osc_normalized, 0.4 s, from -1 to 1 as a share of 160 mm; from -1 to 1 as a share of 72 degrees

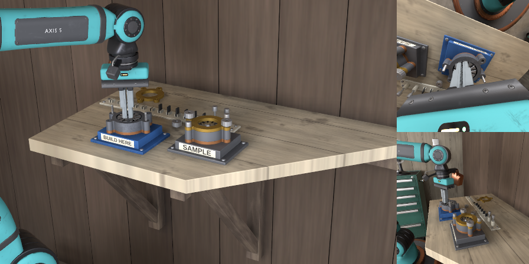R 358 -138 84, 0 0 -100, -44 90 0, 3. Camera -925 -918 712, 83 38 -42, 41 -91 -2

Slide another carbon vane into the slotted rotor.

[0.006, 0.001, -0.040, 0.000, 0.000, 0.000, 1.00]
